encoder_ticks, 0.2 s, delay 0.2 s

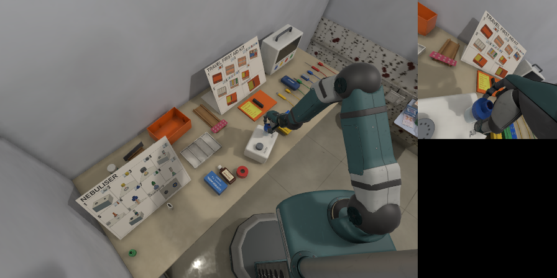R joints -8 50 117 -24 0, 567 87 946, 0 0 -100, 99 14 0, 31, tips 10 13 125, 22 74 126, 6 44 70. Torso joints 818. Base. Camera -32 446 1904, 50 -4 -87, -8 -100 1
1957,2617,3377,1779,2050,31,10,13,125,22,74,126,6,44,70,818,0,0,2048

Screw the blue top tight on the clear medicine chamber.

1957,2616,3378,1779,2051,1,5,35,124,27,53,122,6,44,70,818,0,0,2048
